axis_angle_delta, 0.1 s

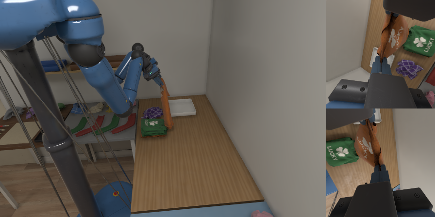R 505 47 407, 53 -15 -84, 74 -40 54, 4. L 556 157 407, 44 -34 -83, -77 33 -54, 6. Camera -32 -896 895, 43 74 -53, 85 -52 -5

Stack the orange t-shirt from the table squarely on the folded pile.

right position: -0.5 0.3 -0.7; rotation: 0.43 0.83 0.35 1.5; gripper: 0.0
left position: -0.5 0.3 -0.7; rotation: 0.72 0.70 -0.01 0.8; gripper: 0.7
